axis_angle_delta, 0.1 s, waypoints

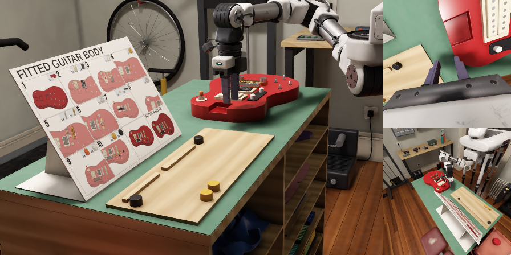R 600 78 962, 0 0 -100, -12 -99 0, 35. Base. Camera 70 1304 1335, 45 -83 -32, -89 -46 -5

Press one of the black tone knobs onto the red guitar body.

position: 0.5 7.9 -0.9; rotation: -0.27 -0.93 -0.24 0.3
base: 0.0 0.0 0.0
